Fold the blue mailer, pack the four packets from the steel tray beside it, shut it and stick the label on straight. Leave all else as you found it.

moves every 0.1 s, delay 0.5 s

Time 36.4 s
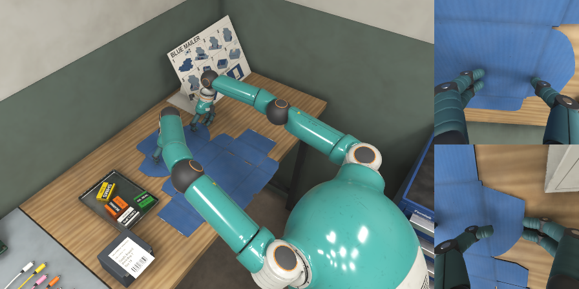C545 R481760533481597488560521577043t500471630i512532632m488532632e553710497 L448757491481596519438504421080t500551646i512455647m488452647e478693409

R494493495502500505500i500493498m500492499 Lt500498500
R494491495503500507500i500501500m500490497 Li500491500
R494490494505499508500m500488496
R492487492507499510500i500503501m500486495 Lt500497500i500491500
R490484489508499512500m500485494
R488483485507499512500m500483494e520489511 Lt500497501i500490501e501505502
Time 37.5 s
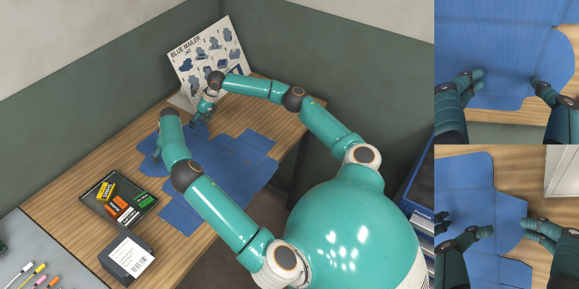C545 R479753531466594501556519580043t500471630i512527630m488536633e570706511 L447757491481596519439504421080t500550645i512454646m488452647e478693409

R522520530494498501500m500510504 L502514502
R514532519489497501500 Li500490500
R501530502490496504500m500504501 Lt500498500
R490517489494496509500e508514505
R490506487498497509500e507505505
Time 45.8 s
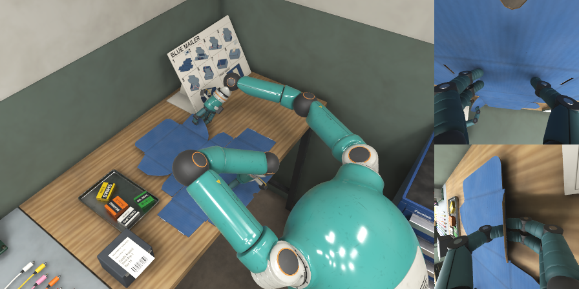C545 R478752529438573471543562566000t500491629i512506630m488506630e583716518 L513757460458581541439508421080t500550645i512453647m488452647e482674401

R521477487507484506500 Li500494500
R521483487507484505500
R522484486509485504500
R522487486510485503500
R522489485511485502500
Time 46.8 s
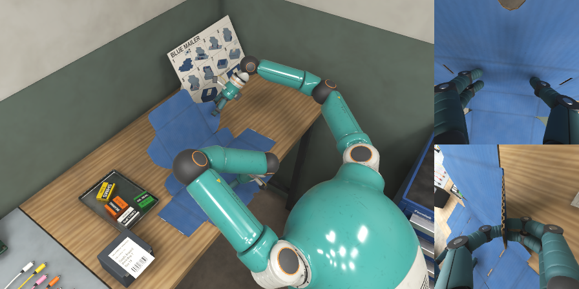C545 R495729517441574468498538592000t500491629i512506630m488505630e600707523 L513757460458581541439508421080t500549645i512452646m488452647e482674402

R521503485511488507500i500490496m500490493
R520504485511487508500 Lt500494501
R518506487510487509500
R517508487508487509500
R516509488507486510500 Li500494501
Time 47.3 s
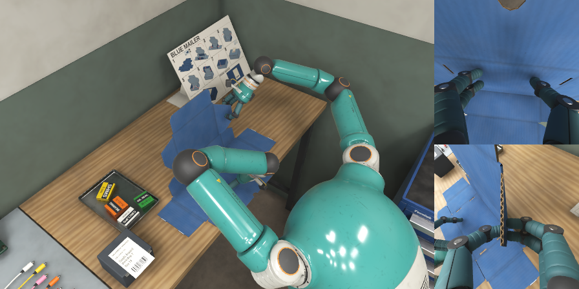C545 R508725509442576471473516595000t500490629i512506630m488505631e612705523 L513757460458581541439508421080t500549645i512452646m488452647e482674402

R515510489507486510500
R513510490506486509500
R512510491505487508500
R506507494503491505500
hold
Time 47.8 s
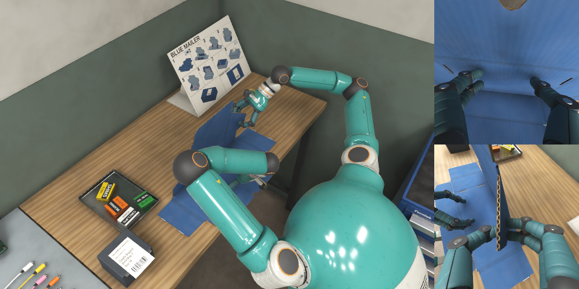C545 R520727501435570471450489586000t500490630i512506630m488506631e631705521 L513757460457581540439507421080t500549646i512452646m488452647e482674402

Rt500513490i500491496
Li500493501
R499502499500499500500
R503505496501493503500
R507508494503487505500 Lt500493500
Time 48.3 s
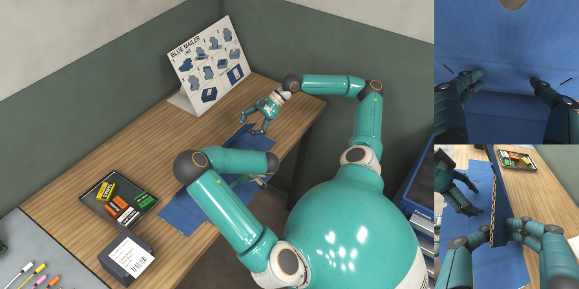C545 R525731496431563465437473573000t500489630i512506630m488506630e639705519 L513757460457581541439508421080t500549646i512453647m488452647e482674401

R508510493504484506500
R507510494504483505500
R507509494503482505500e498506502 Li500493500
R506509495502485504500
R499502499500498499500t500515489m500490495 Li500493500
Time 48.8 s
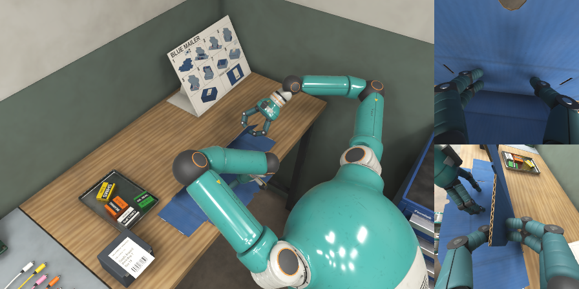C545 R527732495432562461433469568000t500489630i512507631m488506630e640705519 L513757460458581541439508421080t500549646i512453647m488452647e482674401

R493495504496512495500
R489491507494519493500 Lt500494500
R487491507494520492500
R485491509493519491500
R483491510493519489500
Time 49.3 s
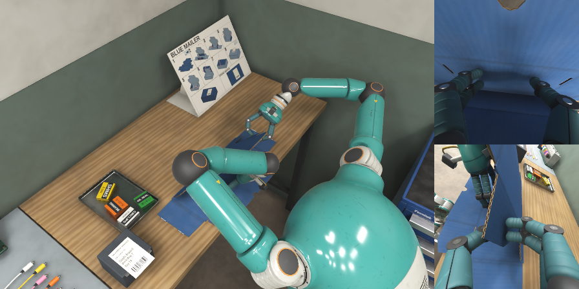C545 R531735492438559449422459548001t500488631i512507631m488506629e641707519 L513757460458581541439508421080t500549645i512452646m488452647e482674401

R481492512492518487500
R479492513491517486500
R478493514491516486500
R478494514491516487500
R478495513491516488500
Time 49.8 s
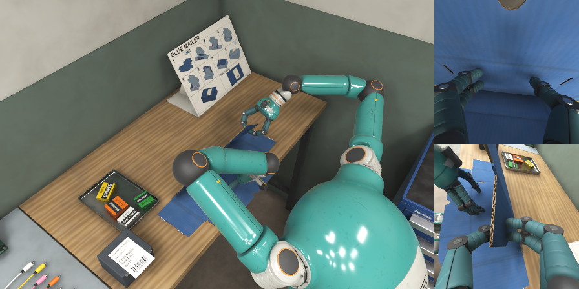C545 R525730497432564465439476575000t500490630i512506630m488506630e637705519 L513757460458581541439508421080t500549645i512452646m488452647e482674401

R479497512492515489500
R479498512492515490500
R480499511492515491500 L500510501t500495501
R481500511492514493500 L500506501
R482501510492512495500e482497499 L501501501
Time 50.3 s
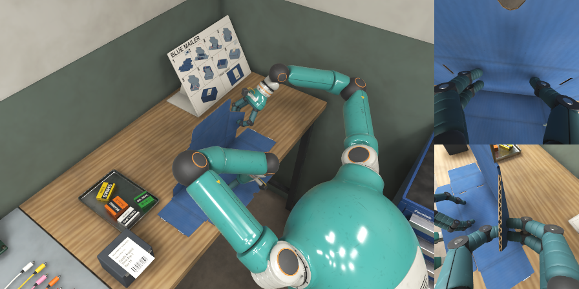C545 R515725504439575473461501592000t500491629i512506630m488506630e621704523 L513757460458581541439508421080t500549645i512452646m488452647e482674401

R483502510492512497500e484498499 L501496501i500494501
R485502509493511497500e486500499 L500492501t500497500i500499500
R491502506495507498500e491499499 L500493500t500503500i500505500
Re498498499 Lt500504500
Rt500511491i500490494m500491496 Li500505500e501498499
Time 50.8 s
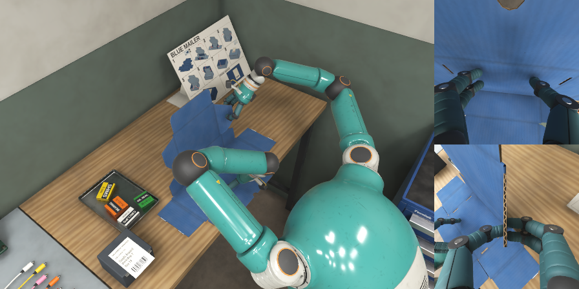C545 R507725509444580477483517597000t500491629i512507631m488506630e610703523 L513757460458581540439507421080t500548646i512450647m488452647e482674401

Re501500500 L500499500t500503500
hold
hold
hold
R504500499
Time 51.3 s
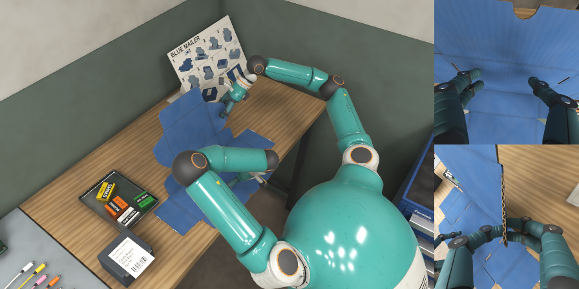C545 R502725512444580477496525597000t500491629i512506632m488506629e604702522 L513755460458582540439507421079t500547646i512450647m488452647e482673400

R508500498
R509500498
R509501498
R509501498
R509500498
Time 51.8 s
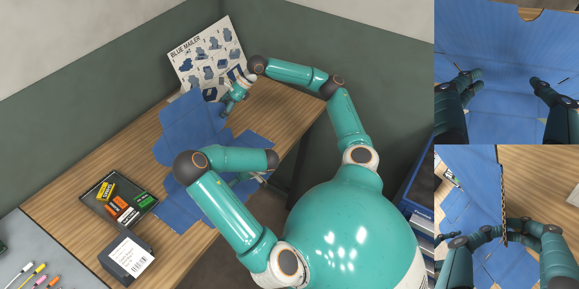C545 R502725512444580477496525597000t500491629i512506632m488506630e605702522 L513754460458582540439507421080t500549646i512452647m488452647e482672400

R506500499
hold
Ri500490492
hold
R500500500500501500500t500509494i500492495m500494498 L500500499499502500500t500496500i500503500m500503500
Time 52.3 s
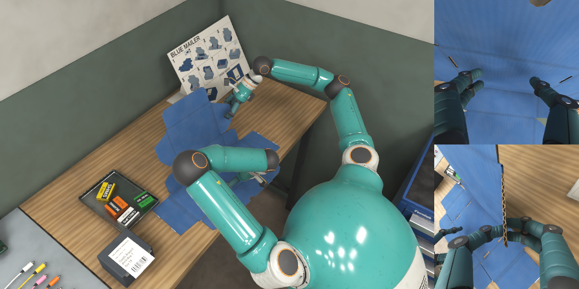C545 R507725510444580477496525597000t500491629i512506632m488506630e610702523 L513754460458582540439507421080t500549646i512452647m488452647e482672400

R499500499500503500500t500503498i500497499m500498499 L500499496495509502500t500490493i500511491m500511490
R499500499500505500500t500499500i500501500m500501500 L501499493492518503500t500489489i500511490m500511489
R499499498500506500500t500498500i500502500m500502500 L501498491490522504500t500491489i500513485m500513485e492495487
R499499498500505500500t500497500i500503500m500503500 L501498491490523504500t500490489i500510490m500510491e493494486
R500499498500506500500t500496500i500504500m500504500 L501498491490523504500t500491493i500504494m500504495
R503500498500507500500t500488501i500513499m500513500 L501500491489523504500t500494495i500503498m500503498
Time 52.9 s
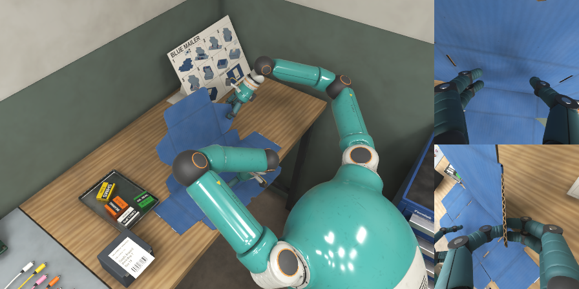C545 R508725510444580477497525597000t500491629i512506631m488506630e611702523 L513754460459582540438507422079t500549646i512452647m488452647e482672399

R518493497501506499500t500482501i500518499m500520501 L501498491489523504500t500499502i500501499m500501499
R534489495501504498500t500479505i500526506m500525508 L501498491490523503500t500498503i500507497m500507497
R545488492501504494500t500479512i500527515m500526516 L502498491490523503500t500503501i500502500m500501500
R547494487501505489500t500479514i500522514m500520514 L502499491490523504500t500500497e498497492
R538501483502505484500i500512508m500510507 L501499491490523504500t500500497i500498501
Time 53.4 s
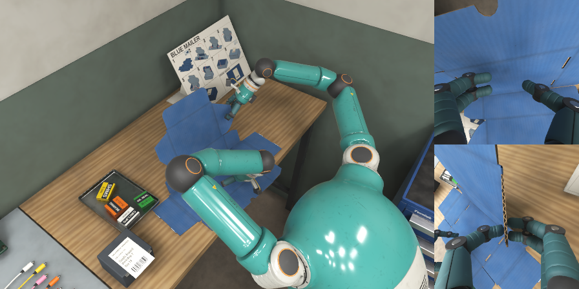C545 R507725510442580484508525596006t500487630i512510632m488510630e612700522 L514754455469587539412489455043t500530631i512470631m488470631e478671392

R524509478502505481500i500505503m500506503 L501498491490523504500
R502519473502506480500i500502501m500503501 L500499492489522504500
R485527469502506479500 L500499493490521504500
R475532468502506479500 L501499494492517503500
R472533468502506480500 L501499494493515502500
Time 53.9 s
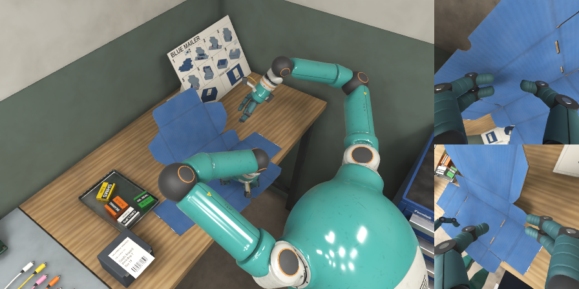C545 R527721505450586491520521596072t500456643i512545645m488544645e625695520 L515753450478592533403477499040t500530630i512473630m488473630e475670386

R470534471501505484500 L503500491492518503500e501499500
R467536476501504488500 L506501488490522504500e502498502
R465537483 L512506482491520503500e504499505
R466535488500501498500 L517510479494514502500
R479521494 L513508485497507501500
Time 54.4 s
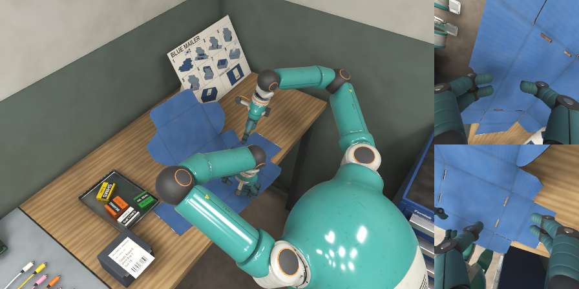C545 R526732492482598498534508594080t500451646i512548647m488548646e603694520 L516752446482595525410474535040t500529629i512472630m488472631e474671385

R492507498
hold
L500500500500500500500
hold
hold
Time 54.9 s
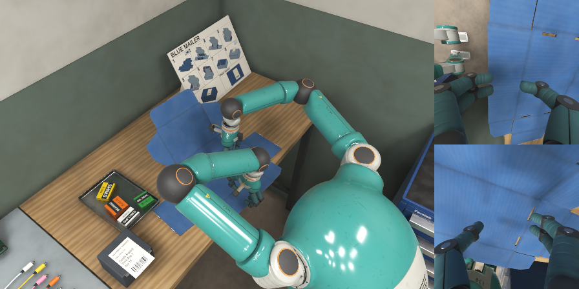C545 R509751480501600500541499591080t500451645i512548647m488548646e575701513 L520755438484597516428477566040t500529629i512472630m488472631e475670386

hold
R500499499
hold
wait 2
L499500501 B499500500
R498500502 L498500503 B497501499
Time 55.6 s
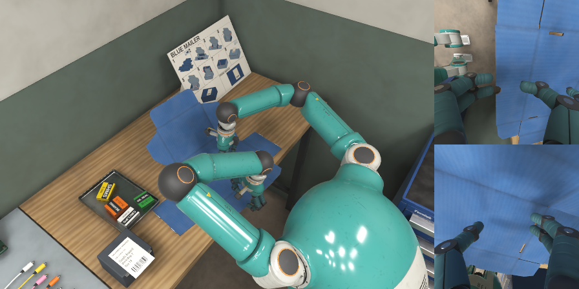C545 R507753480501600500541500591080t500451645i512548647m488548646e573702512 L522755437484597516430478567040t500529629i512472630m488472631e475670387

R495500504500499500500 L496500504 B494502497
R492500505 L494500505500499500500 B492503496
R491500505500499500500 L493500506 B490503495
R490500507500499500500e494498496 L492500508500499500500 B488504494
R489500508500498500500e494498496 L491500509500498500500 B486504494
R488500508e494500496 L490499508 B486504494
R488500507501499500500 L490500508 B487504494
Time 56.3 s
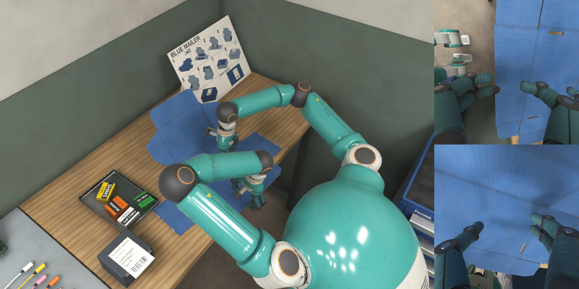C545 R507753480501600500541500591080t500451645i512548647m488548646e574702509 L522755437484597516430478568040t500529629i512472630m488472631e476671386

R489500508501499500500 L491501508500499500500 B488504494
R490500507 L492500508 B489503495
R493500506500499501500 L494500506500499500500 B491503496
R495500504 L496500504 B493502497
L497500502 B496501498
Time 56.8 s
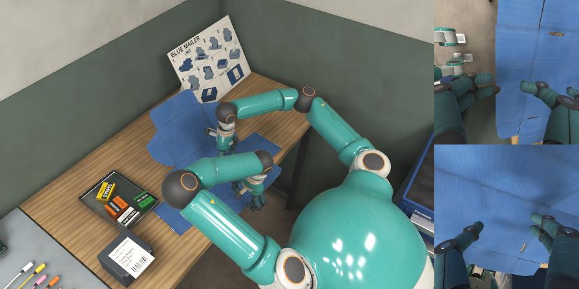C545 R507753479501600500540500592080t500451645i512548647m488548646e576701503 L522755437484597515429478567040t500529629i512472630m488472631e478672382

hold
hold
L500500501
R500500500
hold
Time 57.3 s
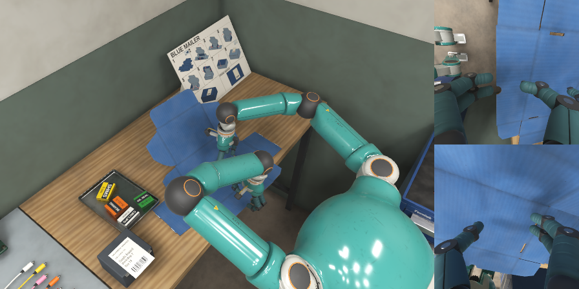C545 R507753479500600500541500591080t500451645i512548647m488548646e579702496 L522755436484598515430478568040t500529629i512472630m488472631e480674379

hold
R500505500 L501512499505500505500
R499511500 L502523499509501510500
R499514500 L501522501509501509500
R499513500 L497514506507500506500
R499513500500501500500 L491507510
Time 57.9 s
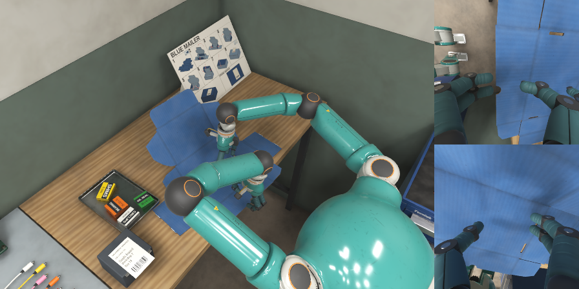C545 R507753479500600500541500591080t500451645i512548647m488548646e579702496 L522755437484598515430478568040t500529629i512472630m488472631e480674379

R499512500 L488501511500500500500
R499512501 L489494508495500496500
L492488503492500492500e493497486
Rm500499501 L490484499492500491500e492496481
Ri500499500 L486482497494500493500
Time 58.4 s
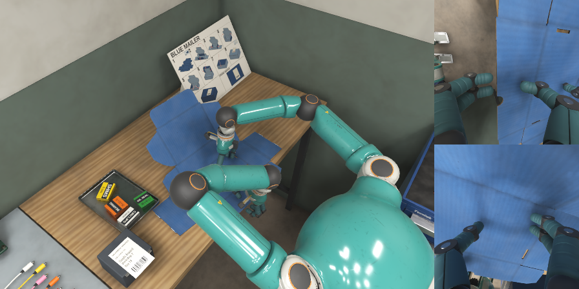C545 R507758479500600500541500591080t500451645i512548647m488548646e578705497 L521764438472592527434461564040t500529629i512472630m488472631e482676385

L482480500496501496500i500502499
Rt500499501 L481477505i500503499m500502499
Ri500498501m500498502 L481478512i500504499m500503499
L480481517m500504498
L478486520i500505498e501499501
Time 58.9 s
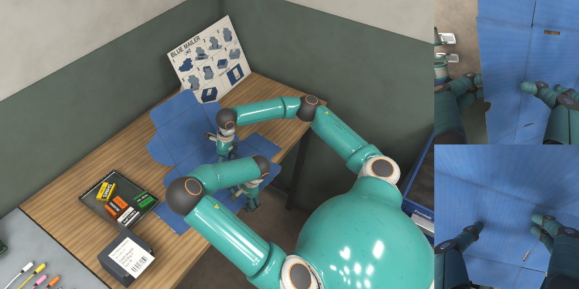C545 R506758479500600501541499591080t500451645i512549646m488549646e578705496 L517760440480596519431473567041t500529629i512470631m488471631e479676380

L476492522m500505498e501501504
L476499523i500505498e500505507
L477506522i500505498m500505498e499509509
L479513521i500505498e498512511
L481518519e498513511
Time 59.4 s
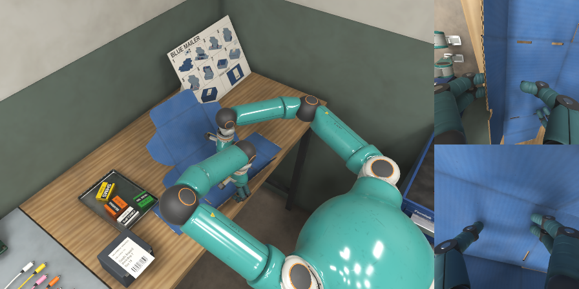C545 R506758479500600501542499591080t500451646i512548647m488548646e578705496 L508749443484597516431478568042t500529629i512470631m488470632e477675374

Ri500498500 L488513512i500505499m500504499
L494507506
Rt500499500m500498501 Li500505501
Lm500504501
Rt500493500i500504500m500503501 L496504503m500505501
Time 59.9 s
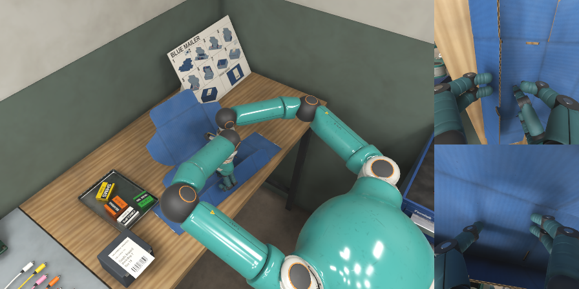C545 R506758479500600501542499591080t500451646i512548647m488548647e578705496 L497750453484598515431478569040t500529629i512472630m488472630e476678378

Rt500483500i500515500m500513501 L503495494i500505501
Rt500473498i500521499m500520500 L511487483i500505501m500505501
Rt500477497i500524498m500523499 L518489473
Rt500483496i500513498m500527497 L521497468i500501501m500501501e499488481
Rt500497500i500503500m500526496 L521508468m500499500e498491483
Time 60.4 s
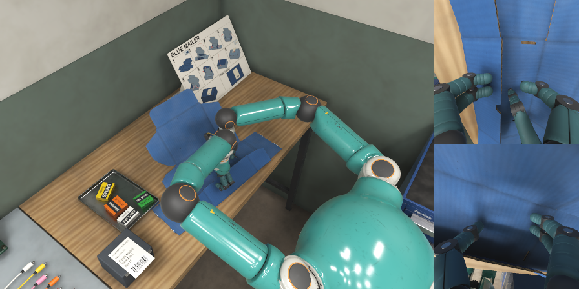C545 R506758479500600501542499591080t500451646i512547647m488549647e578705496 L495752455485598515431478569041t500529629i512471629m488471629e476680379

R502509504t500503501i500497501m500519495 L520513470i500497500m500497500
R501502502t500507503 L515510477m500496500
R501497502t500510502i500496501m500496501 L510504486i500497500
R501492502t500511503i500495502m500492504 L509502491i500498500
R501488501t500514504i500492503m500487506 L509502491
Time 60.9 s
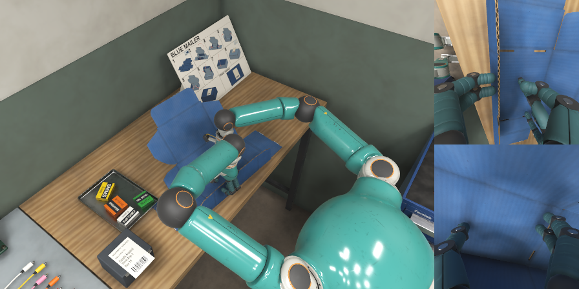C545 R506759479501600502542498591126t500423643i512571646m488569647e577705496 L503748443484597516431477568036t500529629i512476631m488476631e476675371

R500486500t500517504i500487503m500484506 L509501490
R500487500t500497499i500502499m500496500 L508501490
R500493500m500499498 L505501494
Rm500502497
R500500500 L500501500
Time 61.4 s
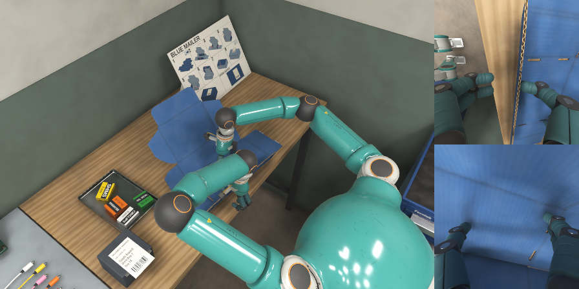C545 R506758479500600500541500591125t500431645i512568647m488578645e578705496 L510752434484597516431477568040t500529629i512473631m488472631e475674369

hold
hold
hold
R500501501
hold
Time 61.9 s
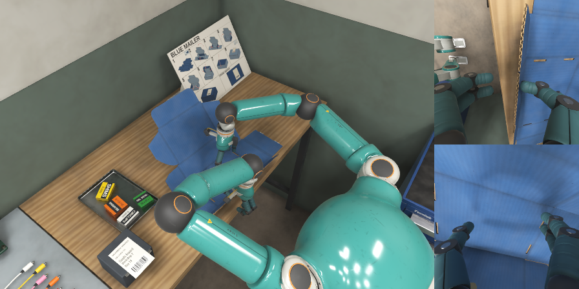C545 R506753479500600500541500591118t500432646i512567647m488568647e578703496 L513752431484597516431477568040t500529629i512472631m488472631e475674368

Lt500499500
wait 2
L501500499i500509500m500509500
R500501500500499500500 L502497497i500512500m500512500
R503500501500492500500 L498481496500498499500i500512500m500512500e503490489
R507500503500485500500 L493466496498496498500t500495499i500500499m500500499e500492483
R508499504500482500500 L491470494495489495500t500488496i500503497m500503497e495502487
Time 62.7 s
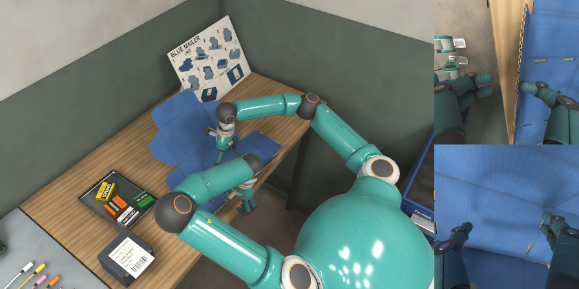C545 R506753480500600500541500591119t500431645i512568647m488568646e578703496 L513752431484597516431478569040t500529629i512472631m488472631e475674368

R508500503500482500500 L492486490492482491500t500481492i500508494m500508494
R507499504500481500500 L492496488490477489500t500496501i500504501m500504501
R508500503500481500500 L493500486489474488500t500500503
R508499504500482500500e507497504 L494501486489473487500t500502504m500499503
R508500504500482499500 L493501486489473488500t500501501i500501500
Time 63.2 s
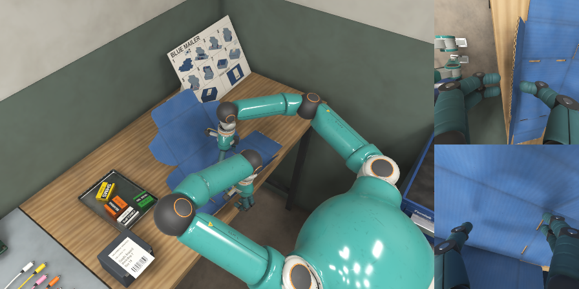C545 R508753480500600500528500596119t500431645i512568647m488568646e580703498 L512743429486598513427480566027t500526629i512482630m488482630e475672363

R508500503500482500500 L493502486489474488500t500493497i500507497m500507497
R508500503500482500500 L492503485489474488500t500498501i500501500m500500501e494508485
R508499504500481500500 L492502486491473489500t500499501i500499501m500499501e495506481
R508499504500481500500 L492502486492473490500e495506477
R508499503501482500500 L492504485494472492500i500498501
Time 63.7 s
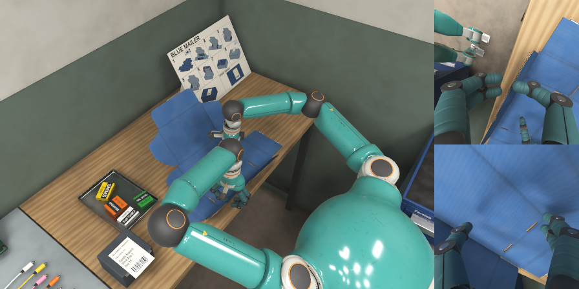C545 R512752482500600500497500600119t500431645i512568647m488568646e584703500 L509741422504600495405506532015t500518629i512486630m488486630e472675359

R508500503501482499500 L492506485495472493500
R508499503500482499500 L492507486497472496500
R508499504500482500500 L492507487498472498500
R508500504500482500500 L492507487499472499500
R508500503500483500500 L492507488500473500500
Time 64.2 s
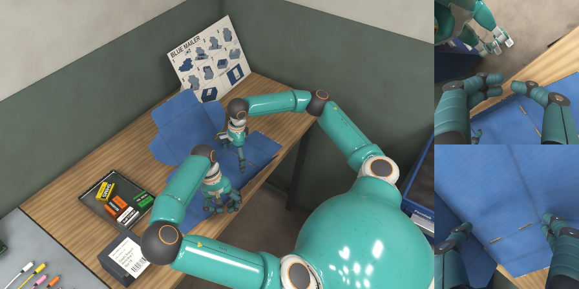C545 R516752484500600500462500593119t500431645i512568646m488568646e588703502 L505742414531594486406528480011t500515629i512487630m488487631e469679350

R505500502500489500500 L495505492500483500500
L499502497500494500500
hold
hold
R500509499 L499511502e500498504
